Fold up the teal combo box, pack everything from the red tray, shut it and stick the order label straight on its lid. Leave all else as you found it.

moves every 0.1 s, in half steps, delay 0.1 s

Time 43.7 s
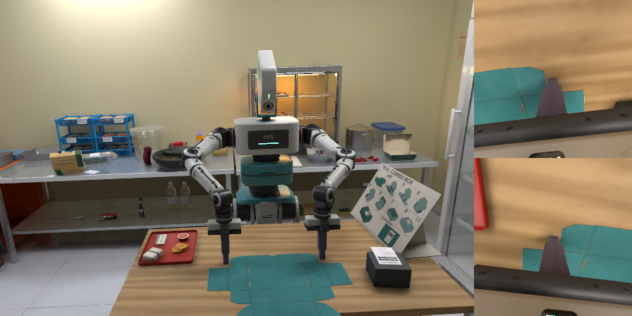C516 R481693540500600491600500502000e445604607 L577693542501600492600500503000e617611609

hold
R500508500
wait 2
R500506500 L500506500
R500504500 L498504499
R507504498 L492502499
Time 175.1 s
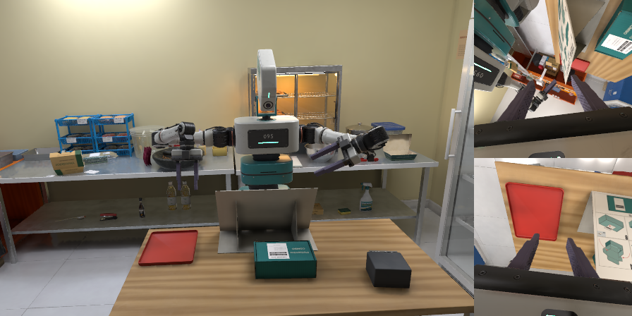C516 R441633590499594466600500498060e397593670 L573605572418549528500550413080e644596623

hold
hold
hold
hold
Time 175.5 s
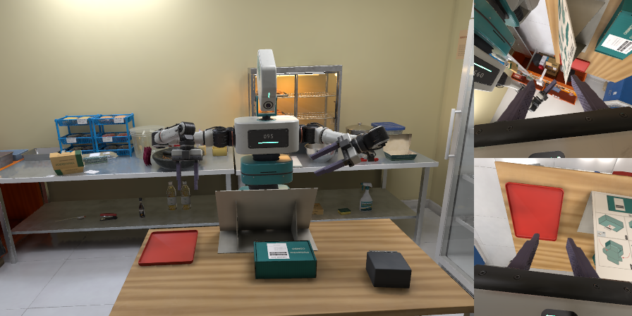C516 R441633590499594466600500498060e397593670 L573605572418549528500550413080e644596623

hold
hold
hold
hold
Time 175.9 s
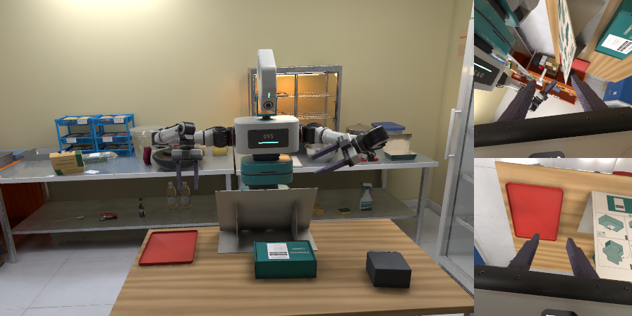C516 R441633590499594466600500498060e397593670 L573605572418549528500550413080e644596623

done
